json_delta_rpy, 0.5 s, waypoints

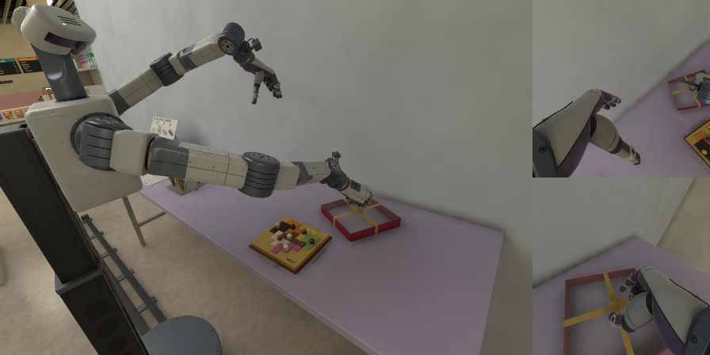R 775 -408 78, 36 21 -91, 50 -86 0, 29, tips 16 16 124, 16 77 125, 6 44 74, -10 40 66, -21 39 59. L 608 -121 484, 0 0 -100, -100 0 0, 96, tips 15 12 123, 21 -106 124, 4 -106 125, -13 -107 122, -28 -104 102. Base. Camera 16 -871 622, 53 73 -43, 77 -63 -11

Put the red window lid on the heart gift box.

{"right": {"position": {"x": 0.3, "y": 0.6, "z": -10.2}, "rotation": {"roll": 0.1, "pitch": 0.1, "yaw": 0.1}, "thumb": {"thumb_x": 0.1, "thumb_y": 0.1, "thumb_z": 0.0}, "index": {"index_x": 0.1, "index_y": -0.1, "index_z": 0.0}, "middle": {"middle_x": 0.0, "middle_y": -0.3, "middle_z": -0.1}, "ring": {"ring_x": 0.0, "ring_y": 0.0, "ring_z": -0.2}, "little": {"little_x": 0.4, "little_y": 0.5, "little_z": -0.3}}, "left": {"position": {"x": -0.3, "y": -0.1, "z": -0.3}, "thumb": {"thumb_x": -0.1, "thumb_y": 0.0, "thumb_z": 0.0}}, "base": {"forward": -0.1, "left": 0.1, "turn_left": 0.0}}
